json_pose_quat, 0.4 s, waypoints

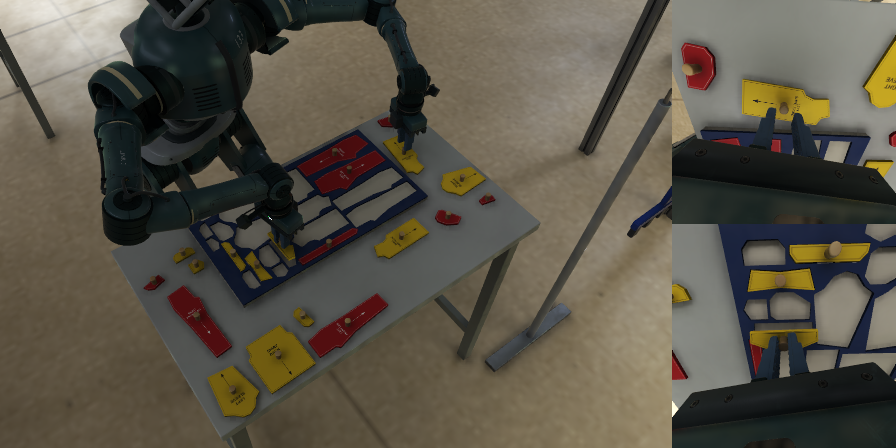R 401 -138 862, 0 0 -100, -100 6 0, 13. L 435 317 851, 0 0 -100, 90 -43 0, 24. Base. Camera 1004 -690 1998, -38 47 -80, 78 63 0
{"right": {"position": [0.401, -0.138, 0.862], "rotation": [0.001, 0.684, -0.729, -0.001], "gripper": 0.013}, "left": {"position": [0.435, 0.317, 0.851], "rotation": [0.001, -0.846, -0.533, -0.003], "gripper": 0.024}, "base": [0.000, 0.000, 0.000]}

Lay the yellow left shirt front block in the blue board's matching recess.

{"right": {"position": [0.401, -0.138, 0.855], "rotation": [0.001, 0.683, -0.731, -0.002], "gripper": 0.000}, "left": {"position": [0.435, 0.317, 0.845], "rotation": [0.001, -0.846, -0.534, -0.001]}}
